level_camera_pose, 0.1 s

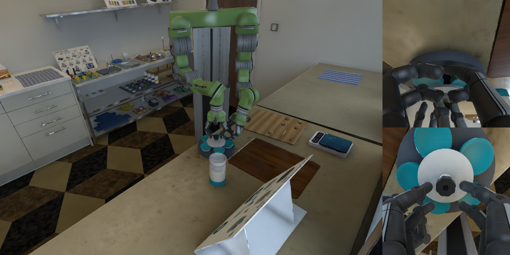R 103 679 987, 0 100 0, -99 0 13, 40, tips 18 -28 147, 18 28 147, -18 28 146, -18 -28 146. L 180 721 1012, -40 89 -22, 47 0 -88, 0, tips 0 0 147, 18 -11 108, -18 -11 108, -18 11 108. Base. Camera 759, -2 54 84, 100 5 0
R526670497500600500401500513040t500500500i500500500m500500500r500500500 L545680503460589478547500412000t500500500i500500500m500500500r500500500 B500500500

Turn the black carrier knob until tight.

R523670496500600500406500465039t500501500 L545681503460589478547500412001t502505503i500499501
